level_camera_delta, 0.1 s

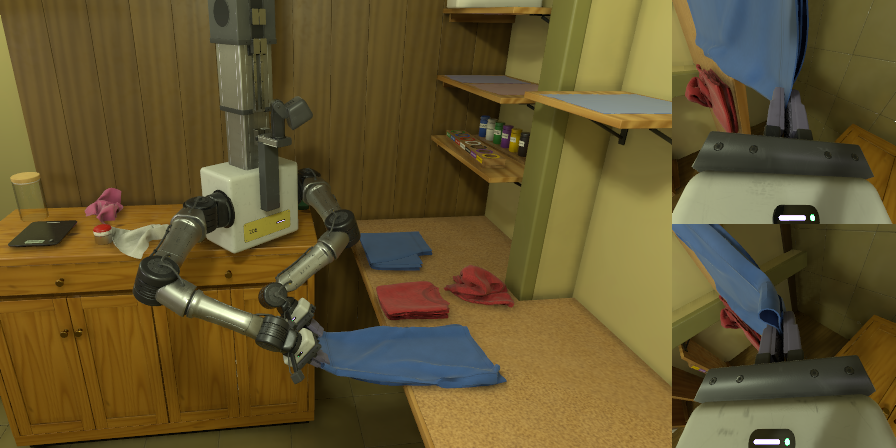R -21 868 1094, 74 64 21, -63 77 -10, 5. L -40 868 1221, 76 64 -12, -64 77 1, 5. Base. Camera 891, 1 39 92, 100 -2 0

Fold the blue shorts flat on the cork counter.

R499500500500500500497 L500500500500500500495 B499498500
